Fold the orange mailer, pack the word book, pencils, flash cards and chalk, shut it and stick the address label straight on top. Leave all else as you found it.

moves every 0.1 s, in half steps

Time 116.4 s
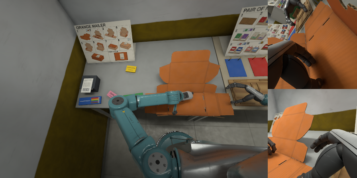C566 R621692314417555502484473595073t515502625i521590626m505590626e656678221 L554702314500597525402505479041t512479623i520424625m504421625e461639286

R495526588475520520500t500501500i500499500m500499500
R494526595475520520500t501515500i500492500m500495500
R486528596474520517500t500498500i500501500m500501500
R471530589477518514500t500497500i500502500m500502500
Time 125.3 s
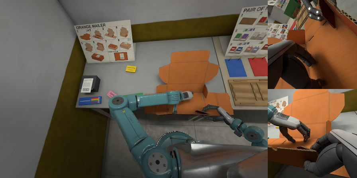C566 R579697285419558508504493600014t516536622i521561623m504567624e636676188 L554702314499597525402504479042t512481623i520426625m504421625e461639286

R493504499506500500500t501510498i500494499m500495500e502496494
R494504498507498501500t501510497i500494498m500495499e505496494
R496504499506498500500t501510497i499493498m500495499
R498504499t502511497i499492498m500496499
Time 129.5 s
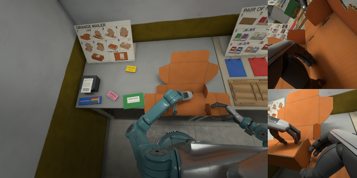C566 R590696286418557508504493600045t515516624i521577625m504577625e647673189 L554702314499597525402505479042t512481623i520426625m504421625e478677256

hold
L494526498
hold
hold
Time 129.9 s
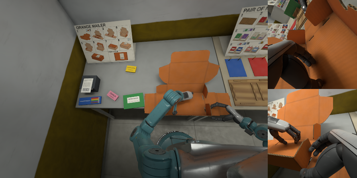C566 R591696286418557508504493600045t515516624i521577625m504577625e647673189 L554702314499597525402505479042t512481623i520426625m504421625e482679253

R516478506506490490500t500499500i500502500m500502500 L477500496491496495500
R531454511513480479500t500498500i500503500 L457476495485490487500t503505502i501495501m500499501
R525452514517476475500 L443468496484484478500t502506501i501497500m500498500e464496474
R509462513517474475500m500501500 L436472495483480474500t501504500i500497500m500497500e460494463
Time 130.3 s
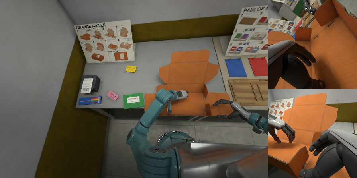C566 R595688288427568503489484598049t515515624i521579625m504579625e656672195 L545698313508598516406512470051t515486625i521420625m504420625e477679250

R498470514517474475500 L429482494480478475500t500503500i500497500e457492458
R494474516517474475500 L427484495480480475500
R494478516517474475500 L429486497480480475500
R494478516517474475500 L432488499480478475500
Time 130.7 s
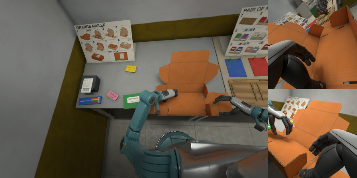C566 R595683292441581499467477591050t515515624i521579625m504579625e663672207 L530694312525597504415524453055t515488625i521418625m504418625e468677242

R493476518515476476500 L435492502480478475500
R491476516515476476500 L438494505481478473500
R483480517517474475500 L440496509481478473500
R476486519517474475500 L441498510480480475500e496500480
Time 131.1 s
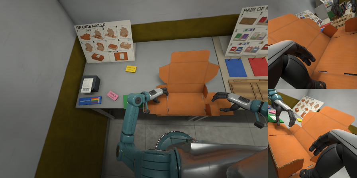C566 R593679295457590500446474580050t515515624i521579625m504579625e667671222 L518692313544590496430531436055t515488625i521418625m504418625e463675235

R462492523517474475500 L440500511480480475500
R449498525515474476500e462514581 L441500510480480475500
R441500528517476478500e451514582 L441500510480478475500
R437502527518476476500 L441500510480478475500
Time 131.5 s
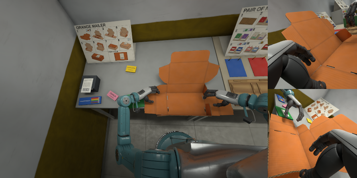C566 R582679301473596505428477566050t515515624i521580625m504579625e661674239 L506691315561579492447533422055t515488625i521418625m504418625e462675232

R438502526517474475500 L444502513480478475500
R440502527517474475500 L449502516480480475500t500497500i500503500m500502500
R440506527515474476500 L459506526480480475500t501493500i500504500
R442516527515476476500 L473510537478480476500t500498500i500502500
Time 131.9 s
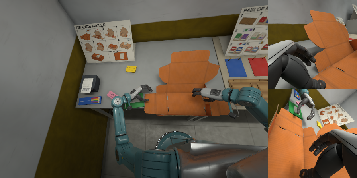C566 R572680306488599512415484550050t515515624i521580625m504579625e650673256 L497691318574566491463529412051t515486625i521420625m504419625e462675233

R451542529517478478500 L488516553477478478500t500492499i500505500m500503500
R460570531515478479500 L500522564476478479500t500502500i500499500m500501500
R471590528513480482500 L508524570476480479500t500502500i500499500
R479594524509484487500 L511524573476480479500
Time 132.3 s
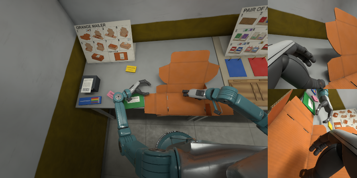C566 R563693313502598522406494535050t515515624i521580625m504579625e643672262 L497695331586551493481517403048t515484624i521421625m504421625e466676243

R491580513505492494500 L521526574476480479500
R499556504 L536526568479482482500
R501530498 L567522539488488490500
Rt502500501 L585516505t500502500i500499500m500499500
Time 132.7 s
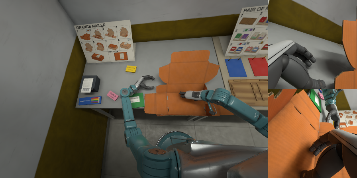C566 R561702315504597525405496531051t513513623i521579625m504579625e641673260 L505699344592538496494505400049t515485624i521421625m504421625e473676253

L568500474497498500500
Rt504501502i500501501 L535484454496500502500t500503500i500498500m500497500
L522478450489500501500i500498500
R507528501499500502500t505501502 L529480457482500500500t500503500i500498500
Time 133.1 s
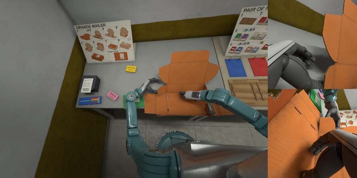C566 R561702314504597525405496531051t512513624i521578625m504579625e641673261 L516697334592539495495498400053t515487624i521419625m504418625e475680243

R507528501 L545486470476500500500t501505500i500497500m500498500
Rt506501500 L555490482476500500500t501502500i500501500m500501500
Rt507501500i501502500 L555496492483500498500i500501500
Ri501503500 L548498497t501497500i500503500m500502500
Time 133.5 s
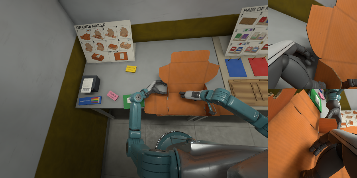C566 R561702315504597525405496531051t513513624i521579625m504579625e641673261 L527695330592538489495484401055t514489624i521419625m504419625e475680240

R507528501 L534502495503500500500t501496500
Rt507502500 L521504491507500501500t501486499i500508499m500504500
Rt508502500 L513506488510500501500t502476496i499516498m500508499
Rt508502501 L513506488513500500500t502473494i499518497m500511498
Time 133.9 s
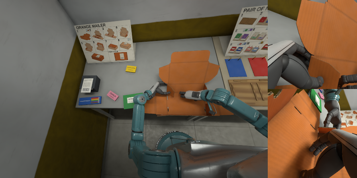C566 R561702315504597525405496531051t514513624i522579625m504579625e641673261 L531695328592538492495490401031t516472623i521428625m504425625e477682237

L513506491514500499500t502472491i499520495m500511497
Ri500503500 L513506491514500499500t502480493i500516495m500508498
Rt509502501 L514508493517502499500t501483493i500519494m500511498
L512508495517502499500t501488496i500517495m500510499
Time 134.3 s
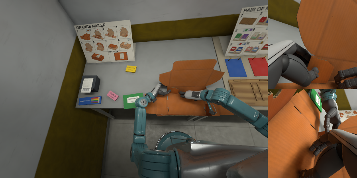C566 R561702315505597525405497531052t514513624i521581625m504579625e641673261 L533696326592538496495502400001t517455618i521439622m504438622e480683233

L515508497514500499500t500488496i500517495m500508499
L518510500510500501500t500486495i499519493m500506499
Rt509504500 L520512501507502501500t500484493i499521492m500506499
Rt506503500i500500501 L520512501507504501500t500483493i499522491
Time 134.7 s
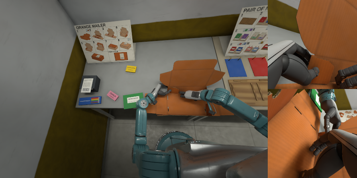C566 R561702315506597525405497531054t514511625i521580625m504579625e641673261 L533696327592539500496510401000t519455619i524440624m504444622e482683232

Rt503508499i500496500m500498500 L518510500t501481491i498520492
Rt502514499i500494500m500497500 L514508502t499480490i494519492
Rt502520498i501491499m500495499 L510508501
Rt503519498i501492499m500497499 L506510500
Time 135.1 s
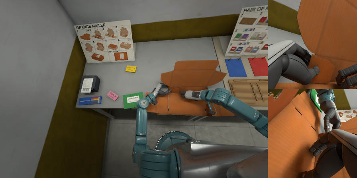C566 R562702315505597525405496531048t512513624i520577625m504575624e641673261 L534697327592539500495512401000t520454619i521439624m504443622e483684232

Rt503516499i501494499m500499500 Li499522491m501505498
Rt504507500i501497500m500502501 Lt499480490i499524490m501507497
Rt504502501i501499501 L507508498
Rt504500501i501500500m500502500 Lt499485493i500518493m500506498
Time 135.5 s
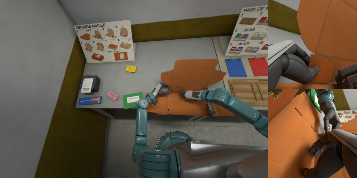C566 R561702315504597526405495531042t511519623i520576625m504577625e642674260 L534697327592539500495512401000t520452619i516440624m504443623e483684232

Rt504499501i501501500m500502500 L501506496494502500500t499496498i504508497m500502499
Rt504498501 L498504493492502501500t500502500i505499500m500500499
Rt504497501i501502500 Lt499502500i501499500m500499500
Rm500501500 L501504498497500500500
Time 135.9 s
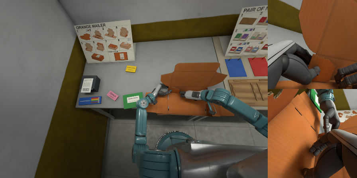C566 R561702315504597525405496531043t511520623i520577625m504578625e641674260 L534697326592539499495509401001t521455619i521437625m504441623e482683232

Rt504496501 Li501501500
Ri501502501 Lm500502499
hold
Rt504496501 L497502500497500500500t499504500i500497499m500498499
Rt504496501 L493500499494500500500i500497499
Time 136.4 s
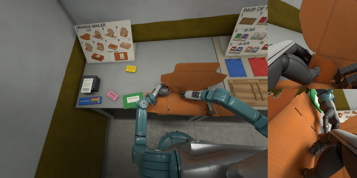C566 R561702315504597526405495531043t511519623i520576625m504579625e642674260 L534697326592539499495508400003t521456619i522436625m504440623e482683232

Rm500501500 L486498498490500499500t498510501i500495499m500495499
L479496500486500501500t496517504i500493500m501491501
L476496503486500501500t495520504i499492500m501490501
L475496505486500501500t496517503i499492500m501488502
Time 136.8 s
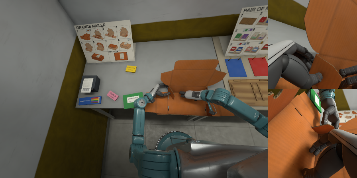C566 R561702315503597526405495531044t511519623i520576625m504580625e642674260 L530696325592539495495500400029t517473623i522427625m505430624e478682232

L471496506486500501500t498508501i499495500m500494501
L465496510486500501500t500507501i499492500m499494501
L450496509490500499500t500499501i500503501m499503501
L424494503i500504501
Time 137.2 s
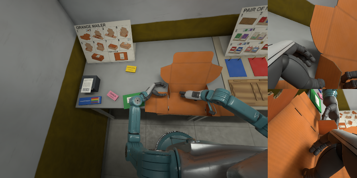C566 R561702315503597526405495531044t511519623i520576625m504580625e642674260 L522695326592538492495491401047t515483624i521420625m504423625e473680235

L414494481500500503500t500496500e466486481
L424498453503500505500i500501500m500501500
L442500426508502509500i500503500m500501500
L454500413509502511500
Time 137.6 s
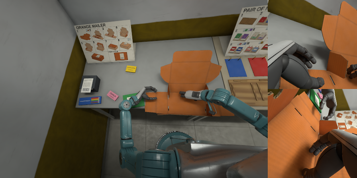C566 R561702315503597526405495531044t511519623i520576625m504580625e642674260 L506694317590542493495493400038t515479624i521425626m504427626e466677226

L464502408508502512500
L473504406508502512500
L482506402509502511500
L488508400509502511500
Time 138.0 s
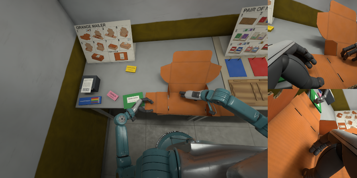C566 R561702315503597526405495531044t511519623i520576625m504580625e642674260 L500695297586551495495500400036t515479624i521427626m504427626e466672205

L496510401509502511500
L503512402508502509500
L527514423505502507500
L562514461
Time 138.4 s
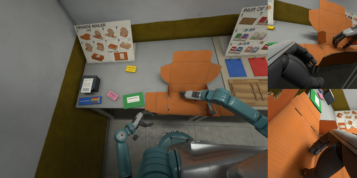C566 R561702315503597526405495531044t511519623i520576625m504580625e642674260 L501697277582557498494505400036t515479624i521427626m504427626e474665185

L570508505t500501500i500499500m500499500e535514496
L544500541
L526494559t500504500i500496500m500496500
L527494560i500495500
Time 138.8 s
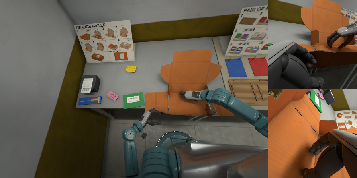C566 R561702315503597526405495531044t511519623i520576625m504580625e642674260 L511698282582557498494505400039t515480624i521426626m504426626e477669189

L539494550t500504500i500494500m500495500
L554494536t500503500i500494500
L561494521502498501500t500501500i501497500m500500499
L562496508m500501500
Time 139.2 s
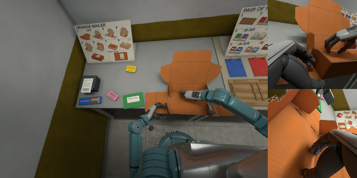C566 R561702315503597526405495531044t511519623i520576625m504580625e642674260 L522696290582557498494505400047t515484624i521421626m504422625e480674196

L552498500t500495500i500505500m500505500e521504497
L538500496i500505500
L525502495500502500500t500495500i500505500m500505500
L517504496t500496500i500501500m500505500
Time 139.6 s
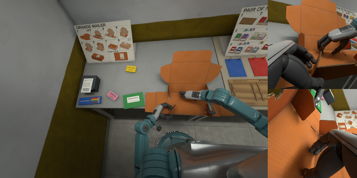C566 R561702315503597526405495531044t511519623i520576625m504580625e642674260 L530696289582558498494506400038t515480624i521426626m504427625e483675195

L513504498t500496500m500505500
L514504496503500500500t500496500i500499500m500505500e495496496
L511504496t500495500m500505500e490494494
L508506497503502500500t500495500m501500500e494496495
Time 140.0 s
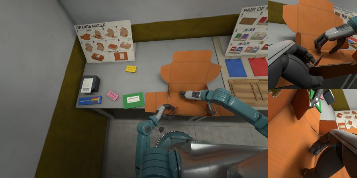C566 R561702315503597526405495531044t511519623i520576625m504580625e642674260 L533697288582558499494507400031t515475625i521425626m504432626e483674194

L505506497506502500500t500491500m500499500
L505504497508502499500t500497499i500503499m500502499
L503504497t500496498i500505499m500504499
hold
